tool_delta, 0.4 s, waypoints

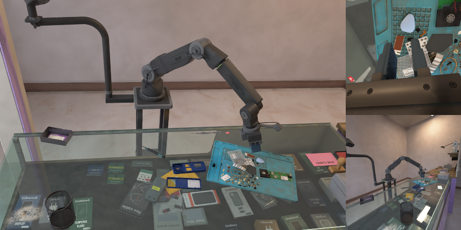R 405 816 938, 35 94 -3, -2 -2 -100, 26. Camera 1737, 4 59 81, 100 -7 0

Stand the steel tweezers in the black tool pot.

R398370466508489483500
